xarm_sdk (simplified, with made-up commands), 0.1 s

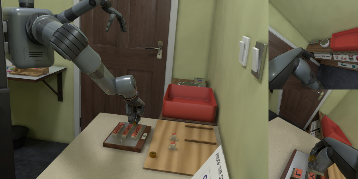R 412 -341 38, 0 -1 -100, 88 48 0, 18, tips 15 29 124, 25 63 124, 6 63 125, -13 42 58. L 588 147 414, 0 0 -100, -100 0 0, 96, tips 17 13 122, 29 -106 123, 6 -107 125, -18 -107 121. Camera -250 -1318 506, 54 80 -26, 83 -55 5
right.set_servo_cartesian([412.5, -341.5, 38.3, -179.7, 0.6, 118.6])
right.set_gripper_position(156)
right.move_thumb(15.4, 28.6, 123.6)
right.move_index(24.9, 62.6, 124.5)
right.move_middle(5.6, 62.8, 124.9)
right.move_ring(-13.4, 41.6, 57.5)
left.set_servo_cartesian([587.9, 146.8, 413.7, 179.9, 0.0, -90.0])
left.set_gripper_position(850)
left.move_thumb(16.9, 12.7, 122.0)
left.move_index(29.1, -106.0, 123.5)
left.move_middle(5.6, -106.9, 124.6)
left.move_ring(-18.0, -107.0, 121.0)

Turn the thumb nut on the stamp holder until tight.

right.set_servo_cartesian([412.6, -341.7, 37.1, -179.7, 0.6, 106.6])
right.set_gripper_position(25)
right.move_thumb(18.2, 41.7, 120.4)
right.move_index(24.1, 56.5, 122.6)
right.move_middle(5.6, 56.6, 122.6)
right.move_ring(-13.4, 42.2, 56.3)
left.set_servo_cartesian([588.0, 147.9, 413.6, 179.9, 0.0, -89.9])
